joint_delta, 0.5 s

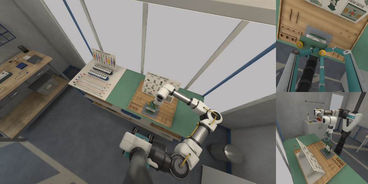R joints 87 30 -90 108 -93 90 -3, 414 -12 203, 0 0 -100, -16 -99 0, 25, tips 0 -18 200, 17 10 199, -16 9 200. Torso joints 489. Base. Camera 37 21 1136, 43 20 -88, 42 -91 0

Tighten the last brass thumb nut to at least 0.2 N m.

R498501501499499500548479t500514496i482490494m518491494 B500500500
